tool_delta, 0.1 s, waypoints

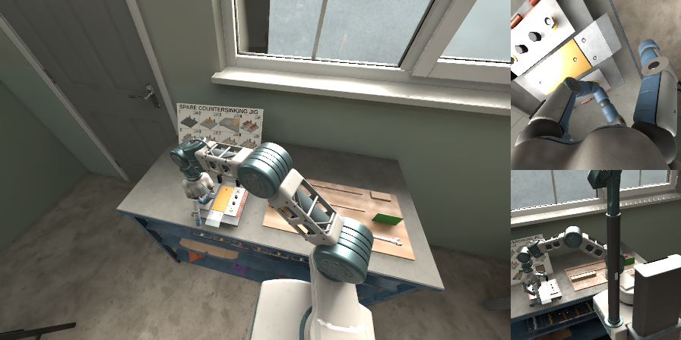R -212 660 426, 0 100 0, -100 0 2, 0, tips 0 -6 156, 97 0 155, 0 7 156, -97 0 156. Base. Camera 728, 0 74 67, 100 0 0

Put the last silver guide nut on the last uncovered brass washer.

R500500501500500502500t500514491i505500498m500478484r493500496 B500500500
